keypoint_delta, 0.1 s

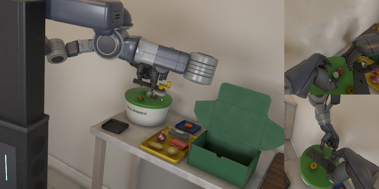R 114 492 1370, -7 98 16, 6 -16 99, 27, tips 15 25 124, 23 68 125, 6 67 126, -10 42 56, -22 41 51. L 91 513 1453, 26 85 -45, -86 0 -51, 32, tips 15 -14 124, 15 -79 125, 6 -44 74, -10 -40 66, -21 -39 59. Base. Camera 1518, 5 37 93, 99 -12 0

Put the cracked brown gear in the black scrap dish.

R498497483497497524486498493t501515496i499493498m500491497r500500500l501500501 L524502489505501504497500499t500500500i500500500m500500500r500500500l500500501 B500500500
